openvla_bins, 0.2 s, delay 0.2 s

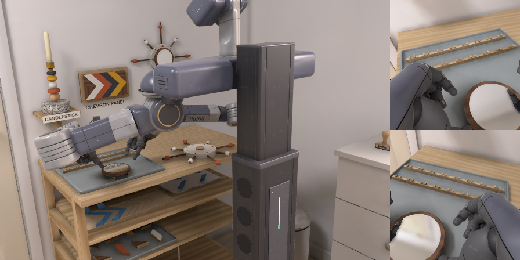R -260 99 1536, -40 92 -6, -60 -20 78, 32, tips 15 14 125, 15 79 125, 6 44 74, -10 40 66, -21 39 60. L -376 127 1454, 46 72 53, 60 20 -78, 32, tips 15 -14 124, 15 -79 125, 6 -44 74, -10 -40 66, -21 -39 60. Base. Camera 580, -3 -96 -27

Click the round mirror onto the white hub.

128 136 130 128 128 128 86 128 128 128 128 128 128 128 128 128 128 128 128 128 128 128 130 135 131 128 128 128 84 128 128 128 128 128 128 128 128 128 128 128 128 128 128 128 128 128 128
